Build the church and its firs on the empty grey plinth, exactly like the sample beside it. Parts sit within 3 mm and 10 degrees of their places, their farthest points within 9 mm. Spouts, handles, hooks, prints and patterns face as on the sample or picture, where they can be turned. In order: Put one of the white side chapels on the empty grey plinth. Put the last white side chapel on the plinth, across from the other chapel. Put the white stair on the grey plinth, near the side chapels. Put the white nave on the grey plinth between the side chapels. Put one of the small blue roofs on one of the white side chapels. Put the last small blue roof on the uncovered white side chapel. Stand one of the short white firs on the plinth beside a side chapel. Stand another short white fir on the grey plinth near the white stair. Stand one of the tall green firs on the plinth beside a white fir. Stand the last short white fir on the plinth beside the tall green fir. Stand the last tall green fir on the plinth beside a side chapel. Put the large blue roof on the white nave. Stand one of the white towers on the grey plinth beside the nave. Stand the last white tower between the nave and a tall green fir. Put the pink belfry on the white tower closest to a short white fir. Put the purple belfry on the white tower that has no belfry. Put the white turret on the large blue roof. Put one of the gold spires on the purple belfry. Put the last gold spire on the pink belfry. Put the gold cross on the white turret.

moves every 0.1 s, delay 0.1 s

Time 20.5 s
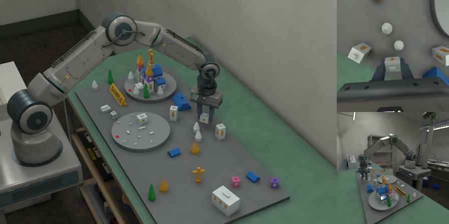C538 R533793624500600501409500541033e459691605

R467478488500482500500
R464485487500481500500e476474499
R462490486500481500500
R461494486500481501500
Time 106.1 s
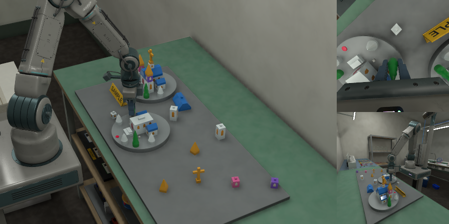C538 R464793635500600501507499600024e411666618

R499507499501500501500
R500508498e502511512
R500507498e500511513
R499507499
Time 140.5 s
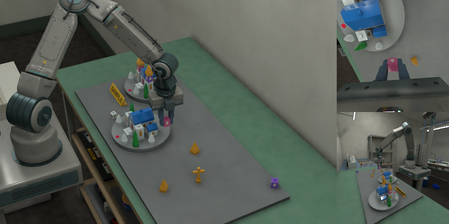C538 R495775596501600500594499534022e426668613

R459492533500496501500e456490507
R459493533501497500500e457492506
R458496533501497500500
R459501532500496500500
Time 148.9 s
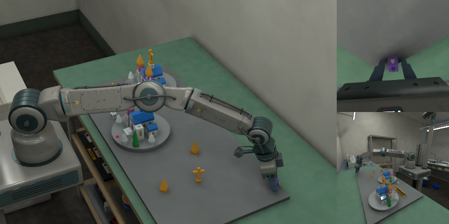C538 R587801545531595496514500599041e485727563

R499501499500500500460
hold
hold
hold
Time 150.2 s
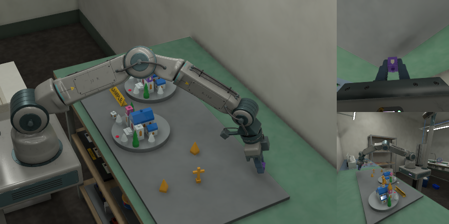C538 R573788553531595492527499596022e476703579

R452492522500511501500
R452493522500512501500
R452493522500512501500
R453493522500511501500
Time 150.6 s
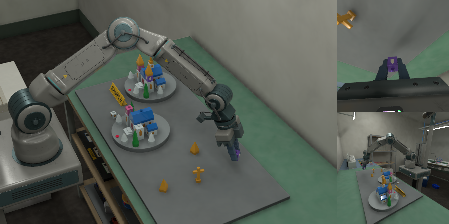C538 R553785563529595488542499591022e463688594

R453493521500511501500
R453493521500511500500
R453492522500512500500e459490537
R453492522500512501500e457493536
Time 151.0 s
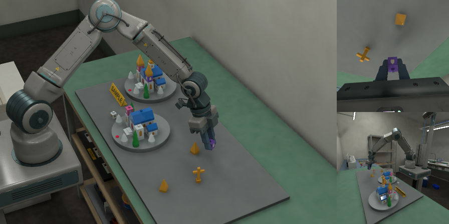C538 R532781573526595483557499582022e448678606

R453493523500511501500e456495534
R453493522500511500500e455497532
R453492522500511500500e453499531
R453492522500511501500e452501529
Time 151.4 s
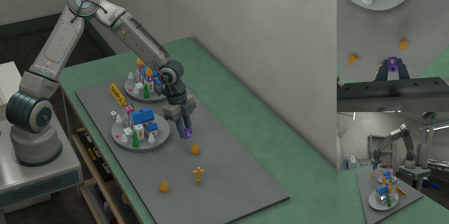C538 R512778583522595479570499572022e430673616

R453493522500512501500e451503527
R453493522500512500500e449505524
R453495522500511500500e448507522
R454497522500510500500e451510520
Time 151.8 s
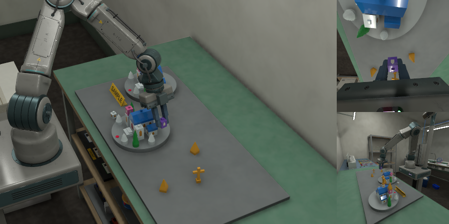C538 R491775593518595476581500558022e409671624

R461504519500509501500e460513519
R469511514501508501500e471516518
R482515508501505500500e486516515
R492515502500503500500
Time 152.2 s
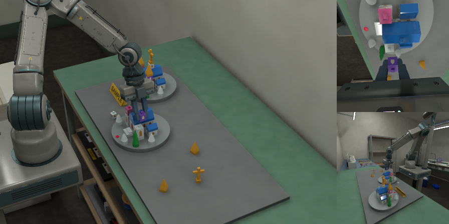C538 R474776602514596474588500547022e393673629

R498510499
hold
hold
hold
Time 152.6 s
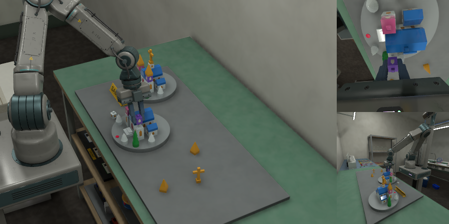C538 R472780602513595473590500544022e393675631

R500501499
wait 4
R500504499
R500507499
R500508499
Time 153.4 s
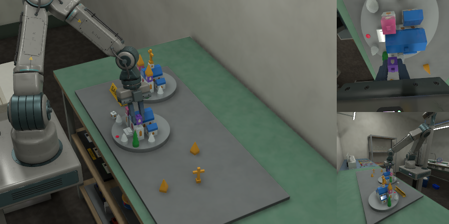C538 R472780603513596473590500544022e393675631

R500507498
R500507498
R500508498
R500509499
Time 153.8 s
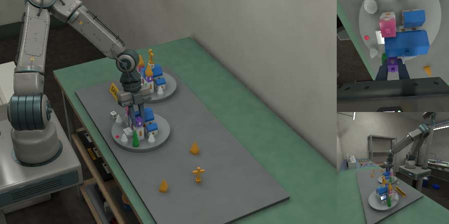C538 R472783603513595473590500544022e395676632

R500508499
R499507499
hold
hold
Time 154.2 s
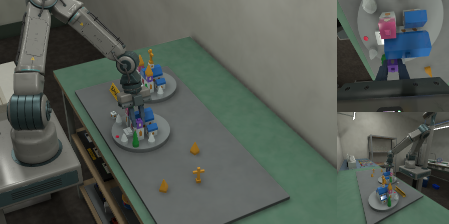C538 R472785603513595473590500544022e395677633

R499504499
R499502499501500501510
R499502499501500501508
hold
hold
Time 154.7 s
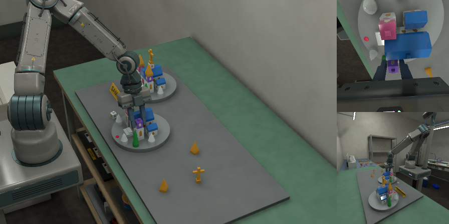C538 R472785603512595473590501544030e395677633

hold
hold
R500491499
R500482499
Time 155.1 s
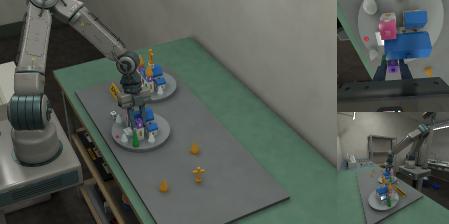C538 R472785603512596473590501544030e396677632

R498476501501499500500
R495475505502498501507
R487480517504497502500
R479488528506497503500
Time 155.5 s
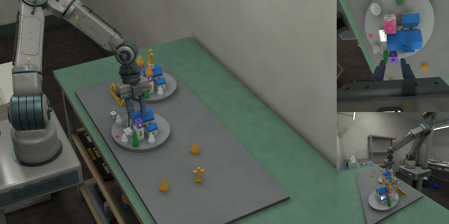C538 R471774605512596476589501546037e390672628

R472496536507496503500
R470503540508495504500e477501499
R469508541508495505500
R469512541508495505500
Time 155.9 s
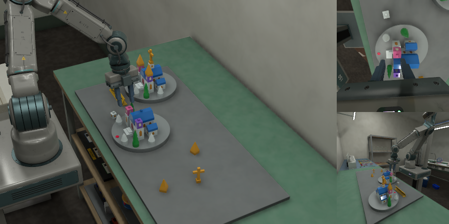C538 R459773621508599486586500552037e380668623

R471520538508495505500
R475527532508496505500
R483532523506497504500
R489534513505498503500e511518521
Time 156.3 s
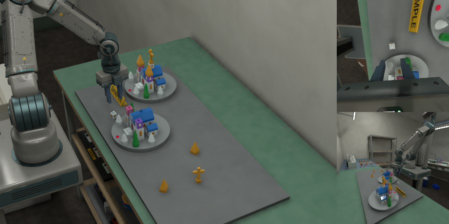C538 R447782637501600497582501557037e378667622

R495529505
R498520500502499500500
R500510498501499500500
R500503498
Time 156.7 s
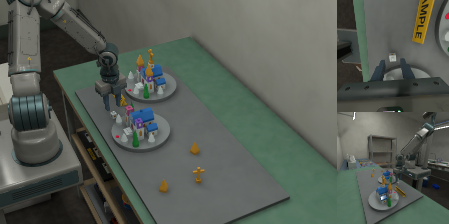C538 R445793640499600501581500559037e383672627

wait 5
R500500498
hold
hold
hold
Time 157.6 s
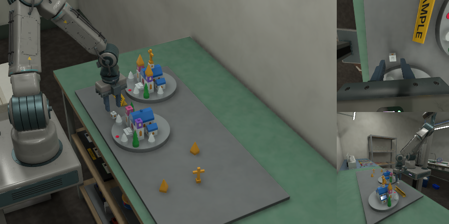C538 R446793640499600501581500559037e383672628

R499506498
R499513498
R500519498
R500521498
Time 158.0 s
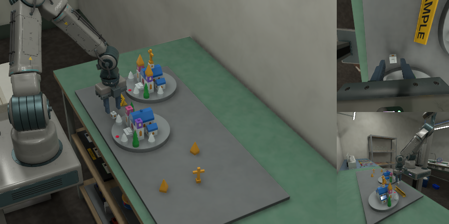C538 R445796640499600501581500559037e385673629

R500518499
R499513499
R500507498
hold
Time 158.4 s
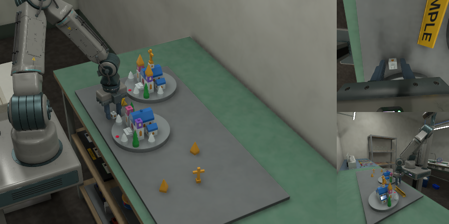C538 R445803640499600501581500559037e388677633

hold
hold
R499501499500500500463
hold
hold
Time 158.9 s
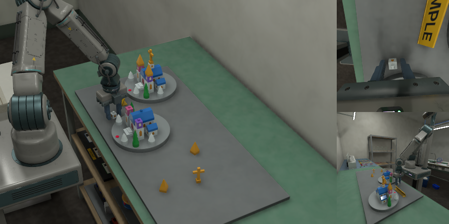C538 R446803640499600501581500559025e388677633

hold
R500499498
R500491498e491504503
R500480498501501500500e486498497
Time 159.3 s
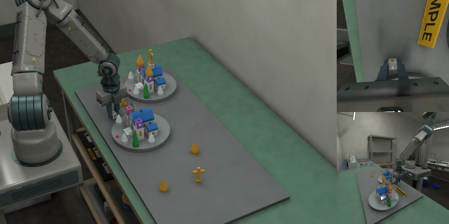C538 R446802640499600500581500559018e388677633

R502466496501502500500e484490490
R506455492500502500500
R513452487499503500500
R520455481499504500500
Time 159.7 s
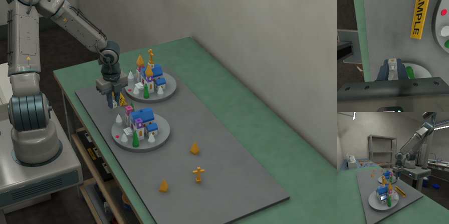C538 R447786638499600501582500557018e383670626

R528462475500505500500
R533470470500505500500
R537478467500505500500e521502504
R538485466500506500500e525506509
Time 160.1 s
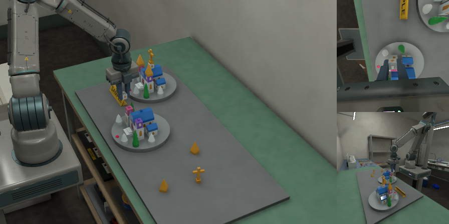C538 R460771627499600501586500551018e386663617

R534494470500505499500
R527503475500503499500
R515511485500502500500
R506514493
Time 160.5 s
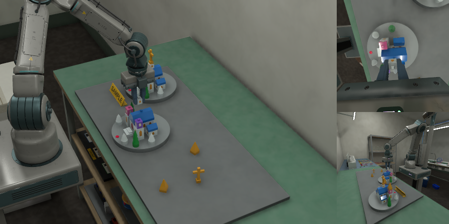C538 R473769616499600501589500545018e398663617

R501510497
hold
hold
hold
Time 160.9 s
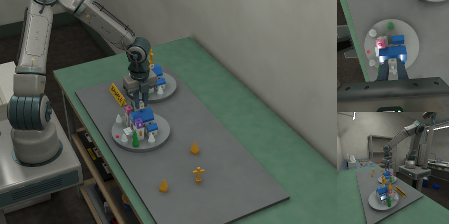C538 R474773615499600501589500545018e401665619

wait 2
R500504499500501500500
R500507499
R500508499
R499507498
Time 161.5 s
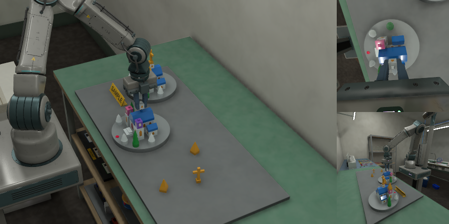C538 R474774616499600501590500544018e402666620

R499507498
R500508499
R500508499
R500509499
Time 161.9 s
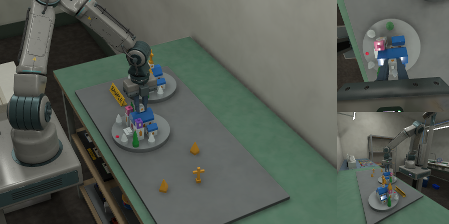C538 R474777616499600501590500544018e403667621

hold
hold
R499504499
R499501499500500500510
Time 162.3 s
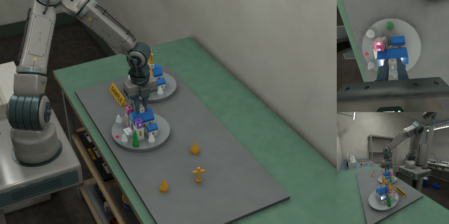C538 R474778616499600501590500544018e404667621

R499501499500500500508
hold
hold
R500500498
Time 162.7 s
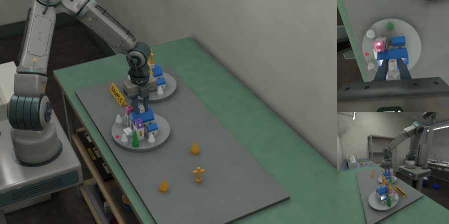C538 R474778616499600500590500544026e404667621

hold
hold
R500491498
R500482497
R501477492500497500500e490498499
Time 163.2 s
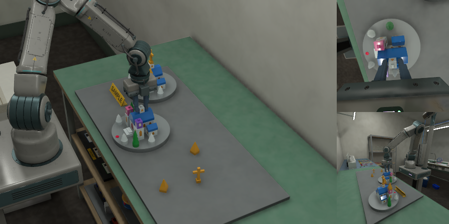C538 R474775616499600501590500544026e403666620

R504479484500494500500
R508486471500491500500
R511495457500488500516
R513503449500485500500
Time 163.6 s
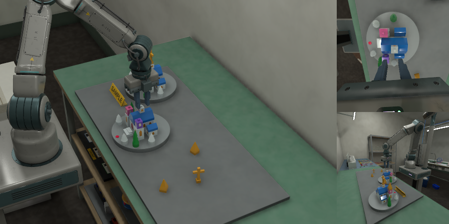C538 R477767607500600501585500553026e402662615

R514507448500484500500
R514509448500485500500e529501489
R513510447500485500500e529503490
R514511447500484500500e530504489
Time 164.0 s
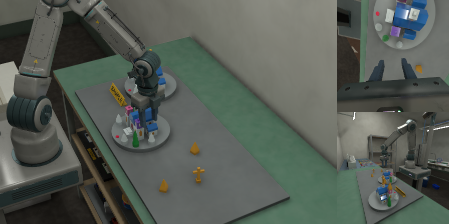C538 R483770585500600501570500571042e414659605

R514510448500484500500e530505487
R514510448500484500500e529506485
R513511447500484500500e529507484
R514513447500484499500e530509483
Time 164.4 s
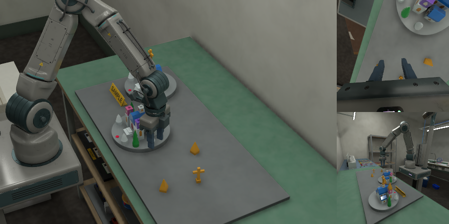C538 R489774563500600501551499586042e429660596

R513516450500485499500e530511483
R511522459500487500500
R508525470500489500500
R504524483
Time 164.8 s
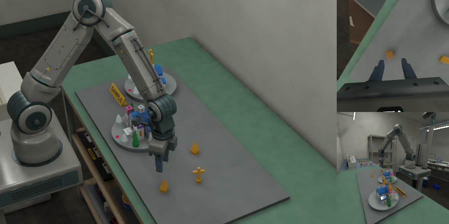C538 R495782545500600501532499595042e443664585

R501519493500498499500
R499511499500499500500
R499504499
hold
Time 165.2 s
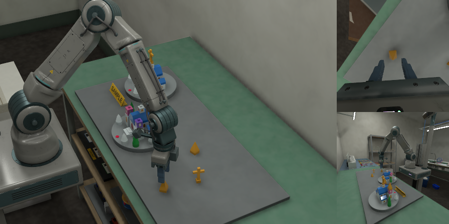C538 R495788542500600501528499596042e450668581

hold
R500510499
R500520499
R500528498
R500531498
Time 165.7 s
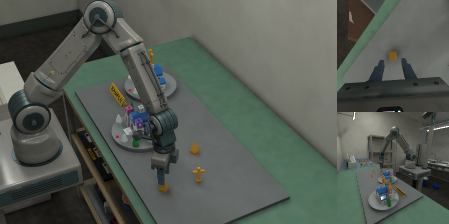C538 R495792542500600501528499596042e452670581

R500527499e512514508
R500519499
R499510499
R499504498
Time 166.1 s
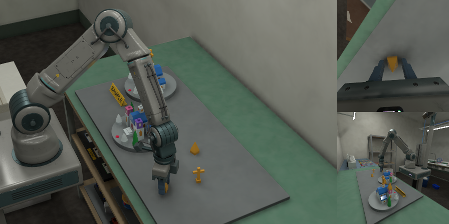C538 R496802542500600501528499596042e459676579

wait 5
R499502499
hold
hold
hold
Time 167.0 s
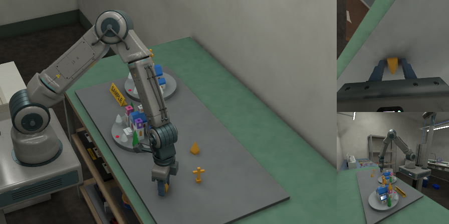C538 R495803542500600501528499596042e459676579

R500501498500500500460
R500501499500500500460
R500502499500500500460
hold
R500501498500500499464
hold
R499496499500500500500
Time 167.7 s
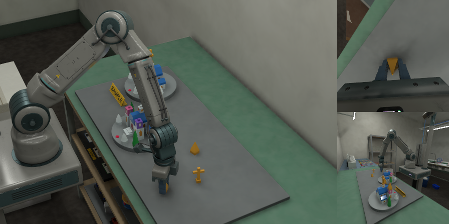C538 R496803542501600501528499596024e459676579

R499488500
R497477505500497500500
R493468513500493500500
R490465524500489500500
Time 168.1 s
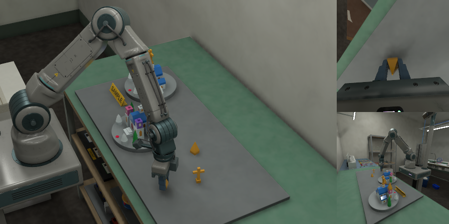C538 R495797543501600501527499596024e455673581

R487469533500487501500
R484474539501485501500
R484479542501485500500e458482522
R483481544500485500500e459485521
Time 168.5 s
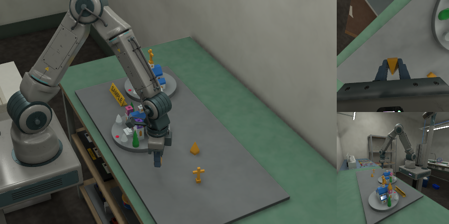C538 R490784557500600501508499600024e439661586

R483483545500485501500
R483483545500485501500
R483483544501485500500
R483484545501485500500
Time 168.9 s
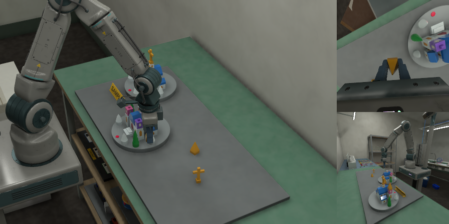C538 R482775577500600500486500599024e422655590

R483486544500485500500
R485492540500486500500
R487500533500489501500
R491508522501492501500
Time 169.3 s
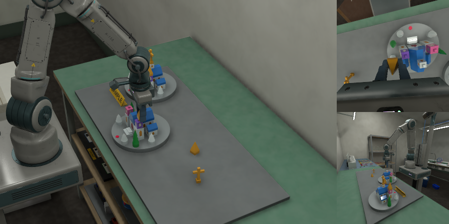C538 R475769596500600500464500593024e410651588

R496513511501495500500e503508521
R499512502
R499506499
R500502498
